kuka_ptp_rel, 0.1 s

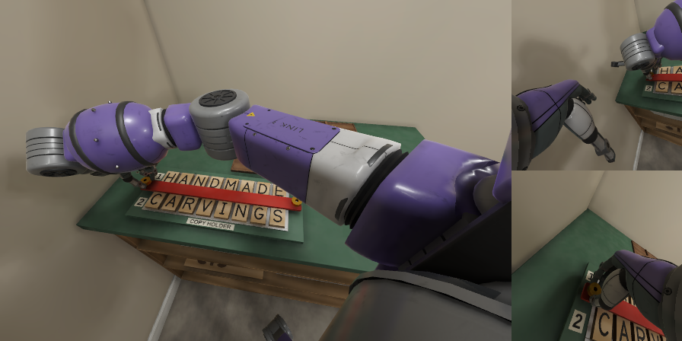R joints 110 2 -94 64 53 -100 116, 609 -10 57, 0 1 -100, 58 -82 -1, 18, tips 11 30 124, 24 63 125, 6 62 125, -10 41 57. L joints 90 56 -30 132 66 -110 54, 444 222 247, 0 0 -100, -100 0 0, 96, tips 15 12 123, 21 -106 124, 4 -106 125, -13 -107 122. Torso joints 415. Base. Head -40 47. Camera 152 -51 446, 52 -44 -73, -64 -76 0

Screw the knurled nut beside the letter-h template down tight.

R: PTP_REL {A1 -0.25, A2 -1.73, A3 0.57, A4 -3.42, A5 0.14, A6 -1.15, A7 1.37}
R: GRIP(3.3)
